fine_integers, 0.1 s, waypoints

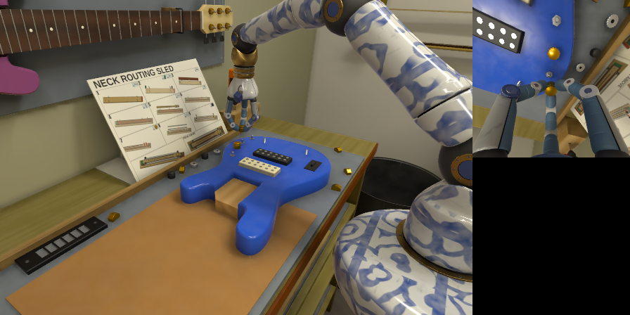R 616 -200 112, 0 0 -100, 99 -10 0, 15, tips 0 -16 146, 13 7 146, -14 8 146. Base. Camera 139 558 459, 49 -75 -45, -83 -56 3
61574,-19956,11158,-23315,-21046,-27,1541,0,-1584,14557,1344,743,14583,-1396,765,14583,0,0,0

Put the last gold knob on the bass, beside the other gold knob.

61465,-20511,10158,-23361,-20945,68,110,0,-949,14265,377,243,14083,-494,286,14104,10,91,0
